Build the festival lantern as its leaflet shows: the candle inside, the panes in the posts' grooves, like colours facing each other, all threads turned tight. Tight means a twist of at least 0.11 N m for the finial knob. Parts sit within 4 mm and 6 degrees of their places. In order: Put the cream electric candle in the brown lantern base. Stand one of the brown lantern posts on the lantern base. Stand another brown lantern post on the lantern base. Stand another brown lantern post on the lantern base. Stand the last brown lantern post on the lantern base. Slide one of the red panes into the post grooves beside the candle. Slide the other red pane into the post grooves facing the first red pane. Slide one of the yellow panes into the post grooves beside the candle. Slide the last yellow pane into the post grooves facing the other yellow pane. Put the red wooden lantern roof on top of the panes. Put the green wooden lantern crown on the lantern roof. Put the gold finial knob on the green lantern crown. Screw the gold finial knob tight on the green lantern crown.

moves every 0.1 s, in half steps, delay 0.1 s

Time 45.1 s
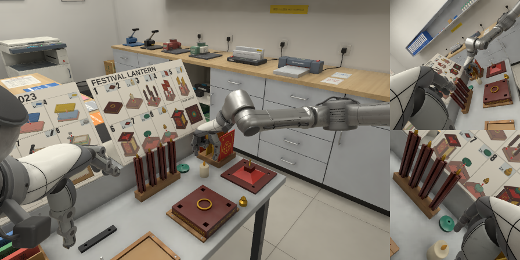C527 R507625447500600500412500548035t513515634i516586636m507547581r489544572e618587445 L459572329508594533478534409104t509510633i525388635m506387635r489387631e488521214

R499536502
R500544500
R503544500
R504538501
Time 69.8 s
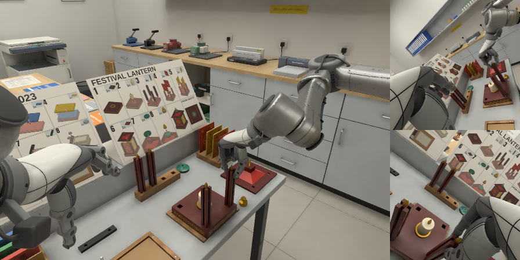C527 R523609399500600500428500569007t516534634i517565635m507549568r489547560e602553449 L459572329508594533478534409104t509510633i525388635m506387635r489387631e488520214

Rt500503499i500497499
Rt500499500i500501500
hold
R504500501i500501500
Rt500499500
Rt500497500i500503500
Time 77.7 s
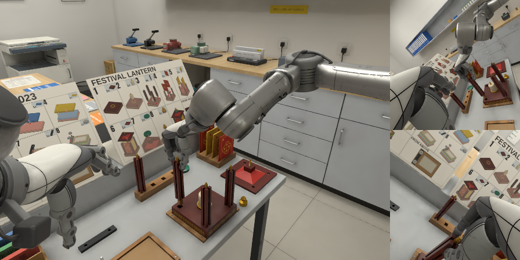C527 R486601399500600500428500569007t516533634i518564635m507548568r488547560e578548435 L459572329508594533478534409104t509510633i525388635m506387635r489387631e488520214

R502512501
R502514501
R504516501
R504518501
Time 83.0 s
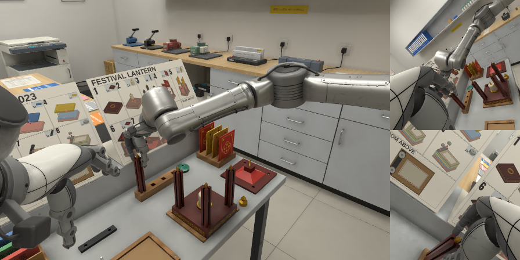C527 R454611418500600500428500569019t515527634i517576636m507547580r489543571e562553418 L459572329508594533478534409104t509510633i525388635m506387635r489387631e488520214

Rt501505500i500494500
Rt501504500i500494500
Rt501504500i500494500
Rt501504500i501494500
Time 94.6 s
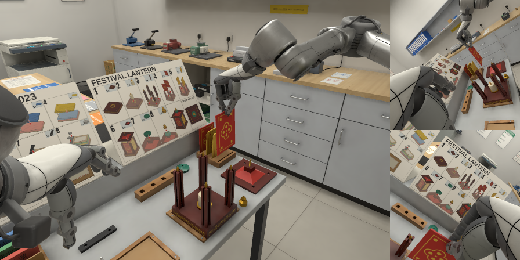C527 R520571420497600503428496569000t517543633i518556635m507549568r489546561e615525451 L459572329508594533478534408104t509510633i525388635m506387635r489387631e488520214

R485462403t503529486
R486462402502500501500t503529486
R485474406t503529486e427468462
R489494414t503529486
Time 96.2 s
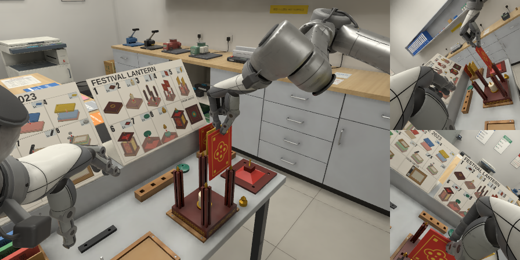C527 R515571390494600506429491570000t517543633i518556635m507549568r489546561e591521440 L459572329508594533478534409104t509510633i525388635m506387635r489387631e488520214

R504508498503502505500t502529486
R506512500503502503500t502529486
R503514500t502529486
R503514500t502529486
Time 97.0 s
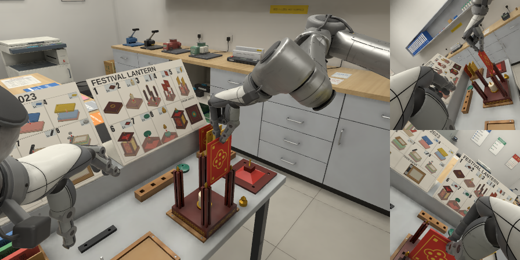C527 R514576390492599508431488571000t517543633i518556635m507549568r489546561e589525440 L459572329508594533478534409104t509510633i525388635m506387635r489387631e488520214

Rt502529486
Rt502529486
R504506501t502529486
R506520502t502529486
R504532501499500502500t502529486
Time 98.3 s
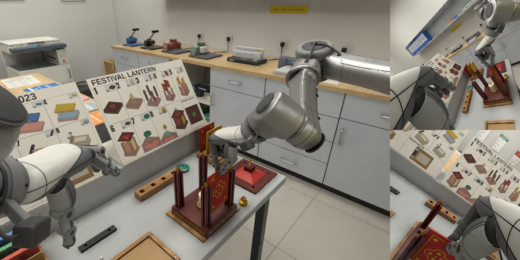C527 R515603390491599508431488571000t517543633i518556635m507549568r489546561e587544441 L459572329508594533478534409104t509510633i525388635m506387635r489387631e488521214

R503528500t502529486e496520499
R503518500t502529486
Rt502529486
Rt502529486
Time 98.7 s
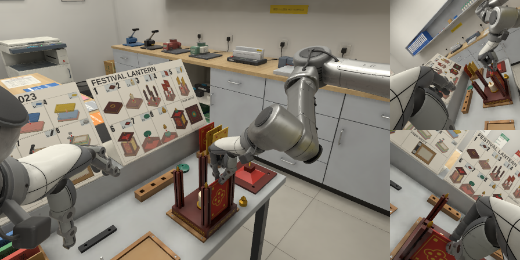C527 R515607390491599508431488571000t517543633i518556635m507549568r489546561e587547441 L459572329508594533478534409104t509510633i525388635m506387635r489387631e488520214

Rt502529486
Rt502529486
Rt501515494i503483493
Rt500499500i500499500
Ri500501500
hold
Rt500500499i500500499
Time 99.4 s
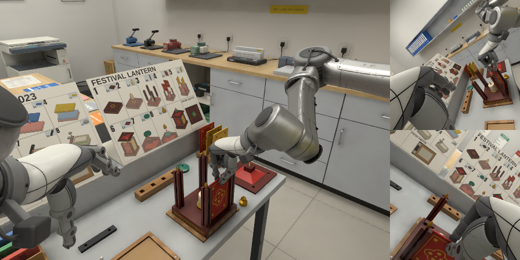C527 R515608390491599508431488571000t517541634i518558636m507549568r489546561e587547441 L459572329508594533478534409104t509510633i525388635m506387635r489387631e488520214

Rt500499500i500501500
Rt499496500i499505500m500500501
Rt499493500i499508499m500501504r500498505
Rt499495501i499506500m500498507r500497507
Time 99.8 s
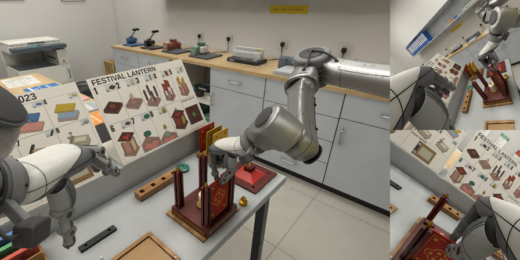C527 R515608390491599508431488571000t517539634i517561636m507549569r489546561e587547441 L459572329508594533478534409104t509510633i525388635m506387635r489387631e488520214

Rt500498501m500499504r500498507
Rm500499506r500500505
Rt500501500m500500506r500500504
R503482500m500499504
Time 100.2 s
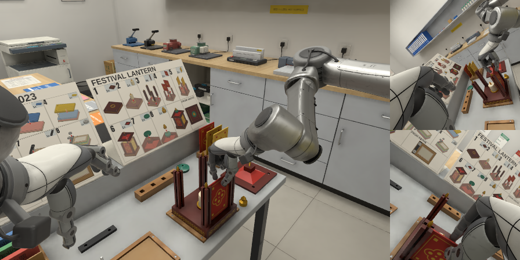C527 R515608390491599508431488571005t516535634i517566636m507547576r489544569e587547441 L459572329508594533478534409104t509510633i525388635m506387635r489387631e488520214

R503456500m500500502
R502446520
R500456555498500499500m500500501e546464529
R500474587e564472533
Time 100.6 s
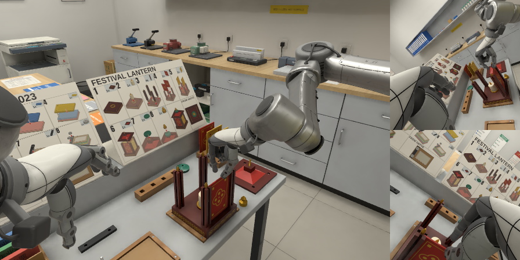C527 R514600393491599508431489571005t516536634i517565636m507547579r489543571e592540444 L459572328508594533478534409104t509510633i525388635m506387635r489387631e488520214

R499490601497498497500e571484534
R496498604497498497500e568492528
R496498604498498499500
R497500602498498499500
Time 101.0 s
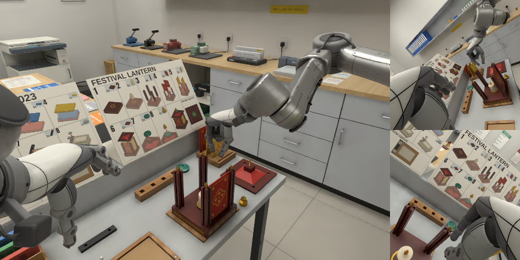C527 R514598415494600505430492571004t516536634i517565636m507547580r489543571e607537450 L459572329508594533478534408104t509510633i525388635m506387635r489387631e488521214

R497500602498500499500
R496502604498500499500
R496502604498500499500e532498509
R497502602498500499500e526494506
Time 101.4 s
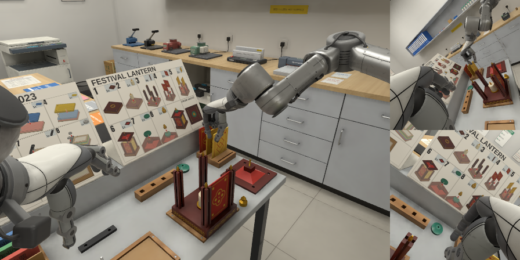C527 R512598438496600504429495570004t516536634i517565636m507547580r489543571e616537453 L459572329508594533478534409104t509510633i525388635m506387635r489387631e488520214

R497502602498498499500e522498505
R497502602498498499500e513504503
R496500604498500499500e504504501
R496504604498500499500e496502499
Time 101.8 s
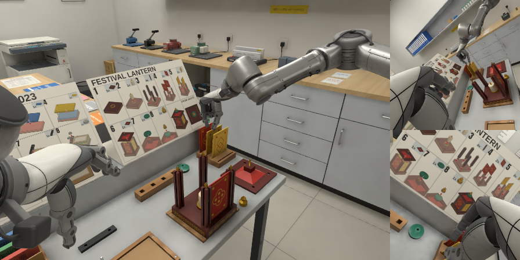C527 R511599461498600502428498570004t516536634i517565636m507547580r489543571e620536454 L459572329508594533478534409104t509510633i525388635m506387635r489387631e488520214

R496506601
R497512594500500500500
R498526580498500499500
R499536554
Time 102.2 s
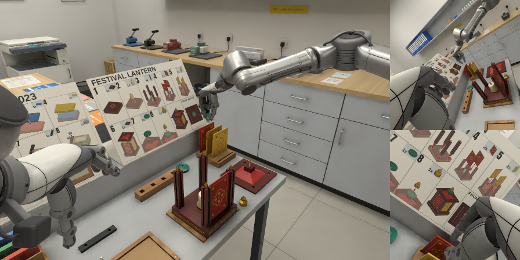C527 R511602482500600500428500569004t516536634i517565636m507547580r489543571e617539453 L459572329508594533478534408104t509510633i525388635m506387635r489387631e488520214

R501540524
R502532504
R501514498
hold
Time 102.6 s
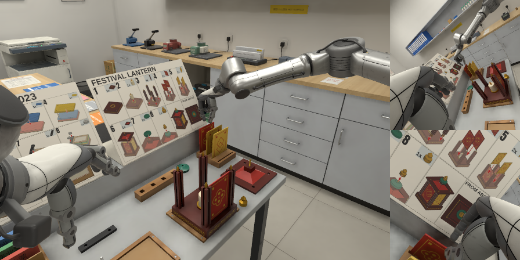C527 R510609488500600500428501569004t516536634i517565636m507547580r489543571e616543453 L459572329508594533478534409104t509510633i525388635m506387635r489387631e488520214

hold
hold
R501512498
R501524498
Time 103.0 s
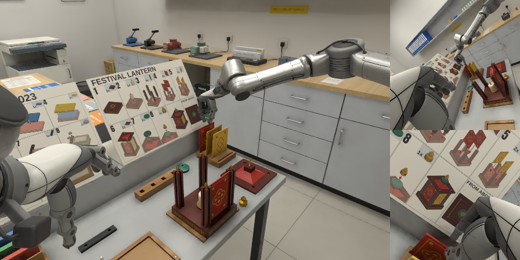C527 R510610487500600500428500569004t516536634i517565636m507547580r489543571e616544453 L459572329508594533478534409104t509510633i525388635m506387635r489387631e488520214

R503526500
R504520501
R504512501
R503502500
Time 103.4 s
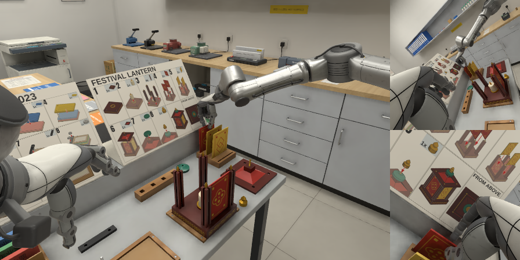C527 R510615487500600500428500569004t516536634i517565636m507547580r489543571e616546453 L459572329508594533478534409104t509510633i525388635m506387635r489387631e488520214

hold
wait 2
Rt500502500i500498500
Rt501505500i501494500
hold
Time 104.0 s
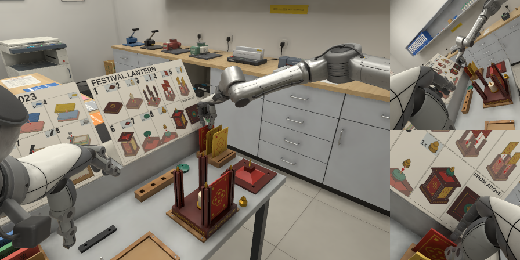C527 R510615487500600500428500569001t516538634i517563636m507547580r489543571e616546453 L459572329508594533478534409104t509510633i525388635m506387635r489387631e488520214

Rt501505500i501494500
Rt501504500i501494500
Rt500504500
Rt501505498i501493497
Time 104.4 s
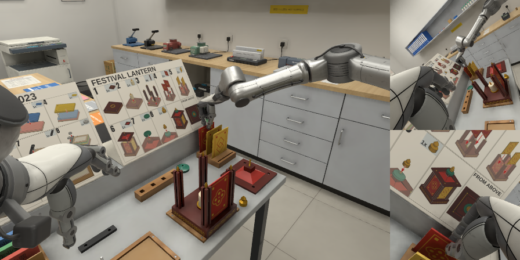C527 R510615487500600500428500569000t517542635i518558636m507547580r489543571e616546453 L459572329508594533478534409104t509510633i525388635m506387635r489387631e488520214

Rt502517493i503482492m500500497r500500498
Rt503528486i505472485r500500497
Rt503531485i505470484m500500496r500500497
R503494500t504530485i505470483m500500497r500500497
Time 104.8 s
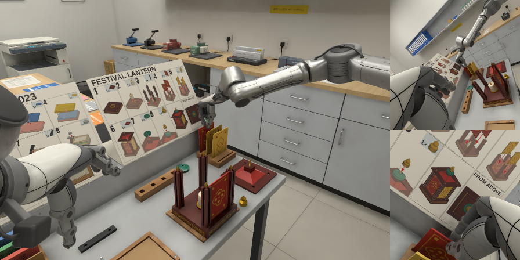C527 R510615487500600500428500569000t517544634i519556635m507547577r489543568e616546453 L459572329508594533478534409104t509510633i525388635m506387635r489387631e488520214

R503474500t503529486m500500497r500500497e496482499
R503448500t504529486m500500497r500500497e498466499
R504428498t503530486m500500497r500501497
R503418497t503530485i506471484m500500497r500501497
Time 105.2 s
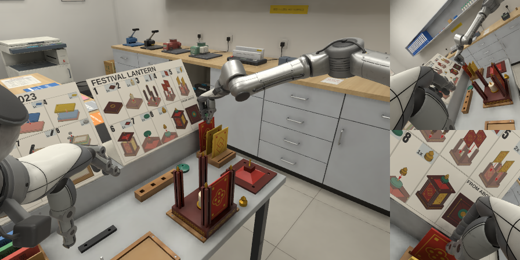C527 R510605488500600500428500569000t517543634i518556635m507547573r489544565e616540453 L459572329508594533478534409104t509510633i525388635m506387635r489387631e488520214

R502406494t503530485m500500497r500501497
R500402487t503530485m500500497
R496408465t503530485m500501497r500501498e494450492
R491420440t503530486e491450489
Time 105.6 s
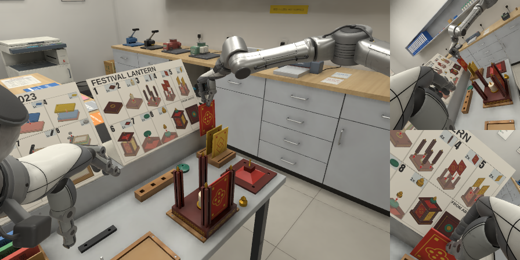C527 R509586484500600500428500569000t517544634i518556635m507547569r489545561e617530452 L459571329508594533478534409104t509510633i525388635m506387635r489387631e488520214

R489438420502500501500t503530486m500501499r500502499
R488454409t503530486
R486464405t503530485
R486468402500498500500t503530485
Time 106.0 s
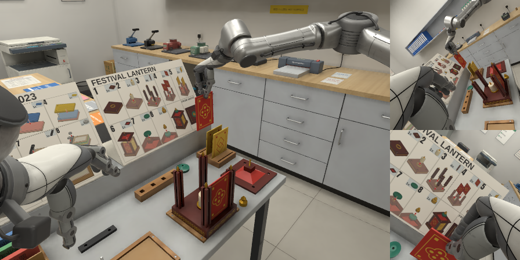C527 R506575465499600501428498569000t517543634i518556635m507548568r489547560e616523451 L459572329508594533478534409104t509510633i525388635m506387635r489387631e488520214

R485470401502498501500t503530485
R486470402t503530485e466476484
R486470402t503530485e461472481
R486470402500500500500t503530486e458474478
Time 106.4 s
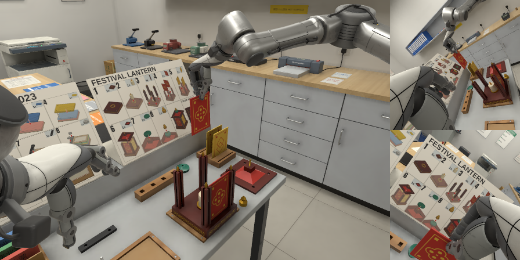C527 R502568444498600502427497569000t517544634i518556635m507548568r489547560e610518448 L459572329508594533478534409104t509510633i525388635m506387635r489387631e488520214

R486470402t503530486e457478477
R486468402500500503500t503530485e454476474
R486472402t503530485
R488482403502500501500t503530485
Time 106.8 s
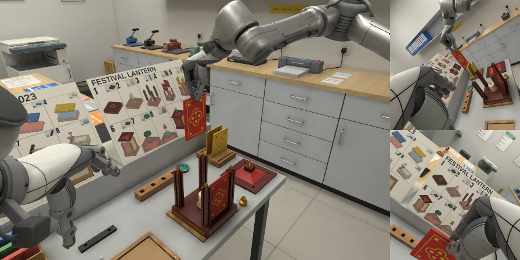C527 R498562422496600503428495569000t517544634i518556635m507548568r489547560e600512442 L459572329508594533478534409104t509510633i525388635m506387635r489387631e488520214

R489506417t503530485
R492528438t503530485
R497540466t503530485
R502538491t503530485
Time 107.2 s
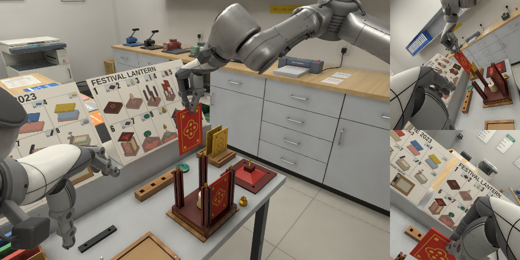C527 R495567408496600504428494569000t517544634i518556635m507548568r489547560e592514438 L459572329508594533478534409104t509510633i525388635m506387635r489387631e487520214

R504522501t503530485
Rt503530485
R504498498t503530485
Rt503530485
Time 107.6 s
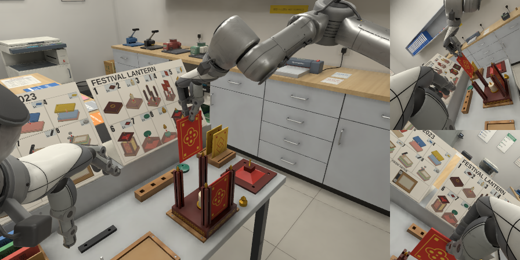C527 R495570408496600504428495569000t517544634i518556635m507548568r489547560e592515439 L459572329508594533478534409104t509510633i525388635m506387635r489387631e488520214

R503500500t503530485
R502506501t503530485e497500497
R502512501t503530485
R500512500t503530485
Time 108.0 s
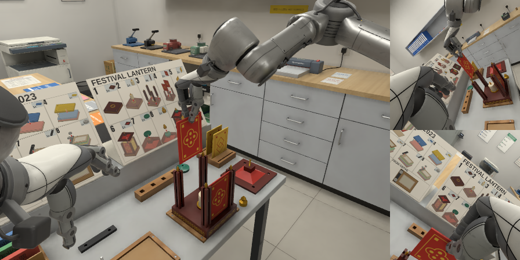C527 R495571408496600504428495569000t517544634i518556635m507548568r489547560e591516439 L459572329508594533478534409104t509510633i525388635m506387635r489387631e488520214

R501514498t503530485
R503514500500502500500t503530485
R504512501t503530485
R504512501t503530485
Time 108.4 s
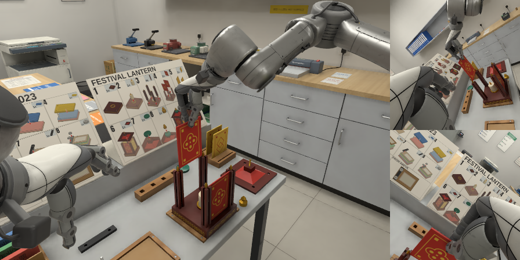C527 R495575408496600504428495570000t517544634i518556635m507548568r489547560e590518439 L459572329508594533478534409104t509510633i525388635m506387635r489387631e488520214

R503512500t503530485
R503506500t503530485
R503500500t503530485
Rt503530485
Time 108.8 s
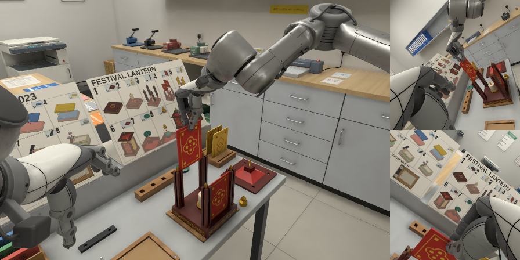C527 R495577408496600504428495570000t517544634i518556635m507548568r489547560e590519439 L459572329508594533478534409104t509510633i525388635m506387635r489387631e488520214

Rt503530485
R506500500t503530485
R506512500500500503500t503530485
R507526501502500504500t503530485
R507536501t503530485
R506544500500500503500t503530485
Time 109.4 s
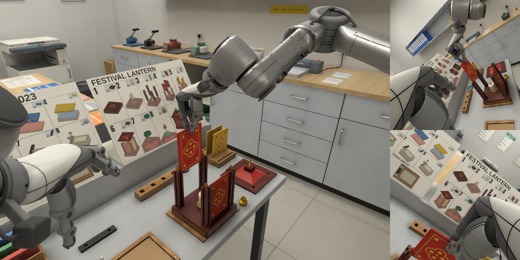C527 R495581408495600504428493569000t517544634i518556635m507548568r489547560e590523440 L459572329508594533478534409104t509510633i525388635m506387635r489387631e488520214

R504554498t503530485e493534505
R503562500t503530485e490538502
R504566501t503530485e490544502
R504566501t503530485e492548504
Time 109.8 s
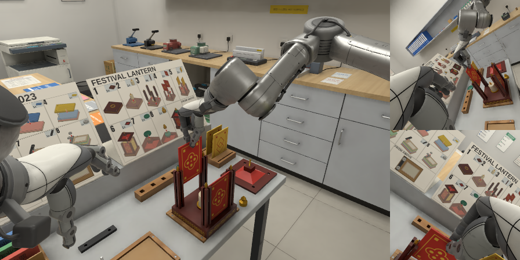C527 R496593408494600504428493569000t517544634i518556635m507548568r489547560e589531441 L459572329508594533478534409104t509510633i525388635m506387635r489387631e488520214

R504560501t503530485e492542501
R503548500t503530485
R504536498t503530485
R504522498t503530485
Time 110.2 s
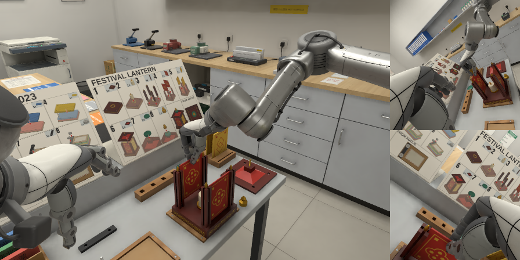C527 R496606408494600504428493569000t517544634i518556635m507548568r489547560e588538441 L459572329508594533478534409104t509510633i525388635m506387635r489387631e488520214

R503510500t503530485
Rt503530485
Rt503530485
Rt503530485
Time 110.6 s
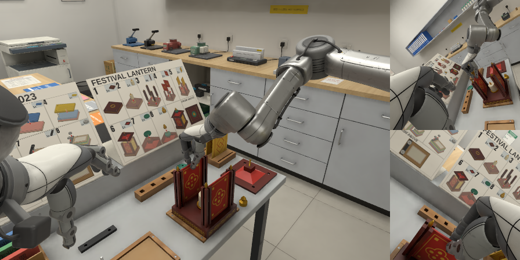C527 R496608408494600504428492569000t517544634i518556635m507548568r489547560e587539441 L459572329508594533478534409104t509510633i525388635m506387635r489387631e488520214

Rt502523490i504477489
Rt500508497i501492497
Rt500499500i499500500
Ri500501500
hold
Rt500500499i500501500
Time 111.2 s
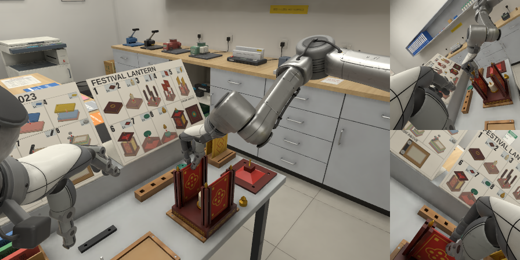C527 R496608408494600504428492569000t517542634i518558636m507548568r489547560e587539441 L459572329508594533478534409104t509510633i525388635m506387635r489387631e488520214

Rt500498499i500502499
Rt499494500i499506499m500499503r500499503
Rt499494501i499507500m500497505r500499506
Rt499496501i499505501m500499507r500499506
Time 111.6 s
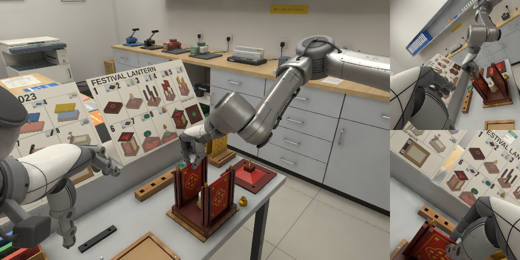C527 R496608408494600504428492569001t517538633i518562635m507548570r489546562e587540441 L459572329508594533478534409104t509510633i525388635m506387635r489387631e488520214

Rt500499501r500499506
Rm500500503r500498505
R503492500m500500502
R503468500m499500502r500499502
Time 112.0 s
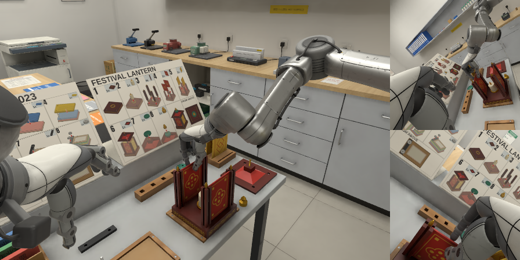C527 R496608408494600504428492569004t516536635i517566636m507546576r489544570e587539441 L459572329508594533478534409104t509510633i525388635m506387635r489387631e488520214

R505442507m499500502
R512434529m500500502e525456511
R520442554498500499500m500500502e544454519
R525464582m500501502
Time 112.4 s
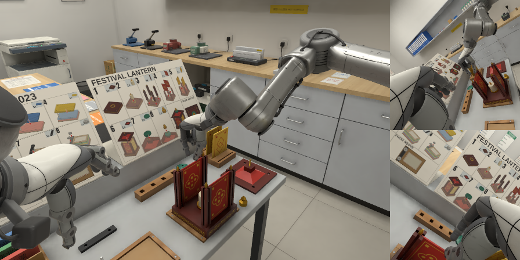C527 R497597412494600504428492569004t516536635i517566636m507546578r489543571e593530444 L459571328508594533478534409104t509510633i525388635m506387635r489387631e488520214

R531490600497500497500
R533502607497498497500
R533506607e563502525
R533506604500500497500
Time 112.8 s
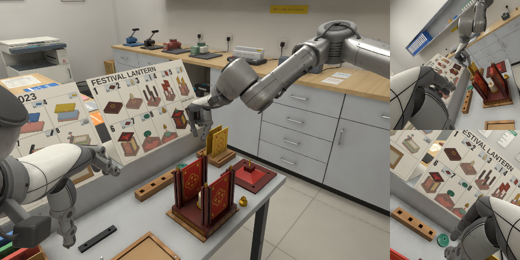C527 R503595434496600502428495569005t516536635i517566636m507547580r489543571e608530450 L459572329508594533478534409104t509510633i525388635m506387635r489387631e488520214

R534506602
R534506605498500499500
R534506605497500497500e539502509
R533510604e533502507
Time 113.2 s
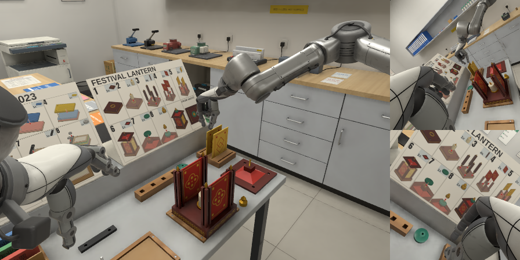C527 R510597456498600501427498569005t516536635i517566636m507547580r489543571e619531453 L459572329508594533478534409104t509510633i525388635m506387635r489387631e488520214

R531514600498500499500e526510506
R530528588e516518506
R523540569
R515544541
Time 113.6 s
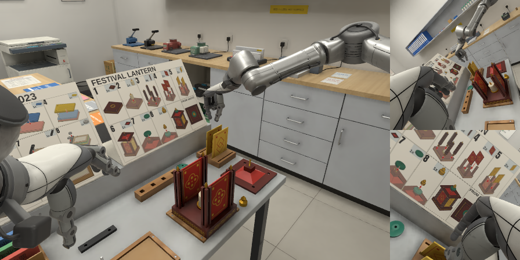C527 R517602477500600499427500569005t516536635i517565636m507547580r489543571e624534454 L459571329508594533478534409104t509510633i525388635m506387635r489387631e488520214

R507540514
R503524500
R503508497501500498500
hold
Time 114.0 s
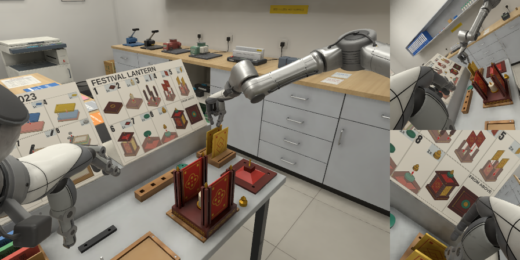C527 R518609480499600500427500569005t516536635i517565636m507547580r489543571e624537454 L459572329508594533478534408104t509510633i525388635m506387635r489387631e488520214

R501498498
hold
hold
R502510501
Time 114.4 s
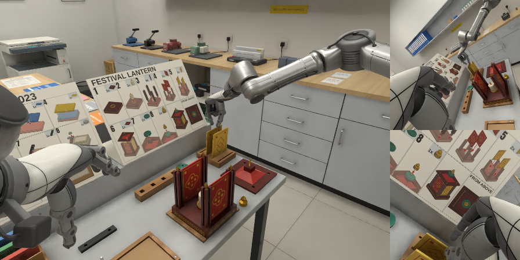C527 R518609480500600500427500569005t516536635i517565636m507547580r489543571e624537454 L459572329508594533478534409104t509510633i525388635m506387635r489387631e488520214

R499522504
R500526503
R502520501
R503510500
